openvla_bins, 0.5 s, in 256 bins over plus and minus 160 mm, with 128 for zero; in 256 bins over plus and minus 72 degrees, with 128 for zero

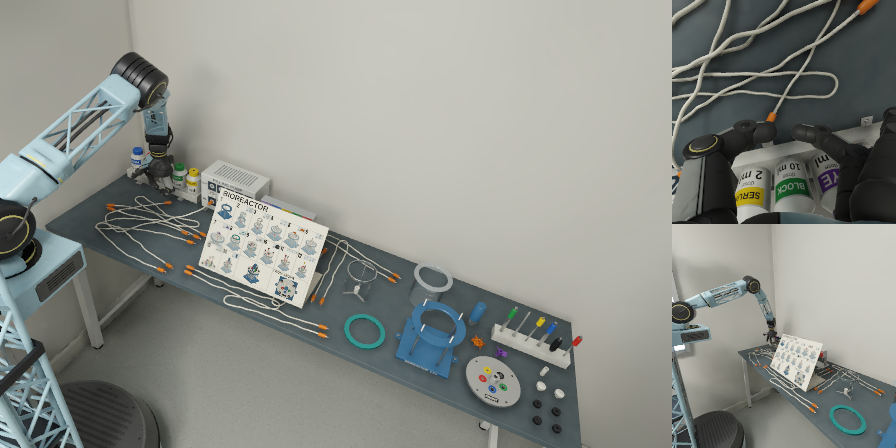R -726 -137 1808, -23 73 64, -78 -53 33, 17, tips 0 -21 157, 30 125 157, 0 19 160, -30 125 157. Base. Camera 2015, 17 -76 -62

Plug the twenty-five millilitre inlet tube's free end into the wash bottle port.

129 153 143 129 123 125 29 128 128 128 128 128 128 128 128 128 128 128 128 128 128 128
